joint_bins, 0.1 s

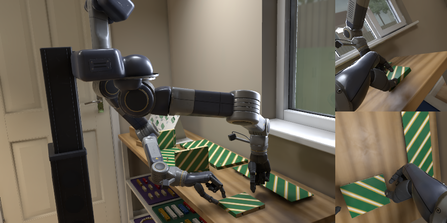R joints 21 80 -112 57 94 -67 -6, 520 -167 806, -46 -41 -79, 58 54 -61, 10, tips 15 29 124, 15 64 125, 7 43 74, -10 40 66, -21 39 60. L joints 10 35 -117 84 -56 -60 114, 367 -173 806, 48 -47 -74, -66 37 -66, 10, tips 15 -29 124, 15 -64 125, 7 -44 74, -10 -40 65, -22 -39 59. Torso joints 589. Base. Camera -159 -1018 1330, 37 91 -20, 92 -39 -6

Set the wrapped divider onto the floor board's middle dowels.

127 126 128 126 127 129 129 27 128 128 128 128 128 128 128 128 128 128 128 128 128 128 128 128 128 127 125 126 129 131 28 128 128 128 128 128 128 128 128 128 128 128 128 128 128 128 128 128 128 128
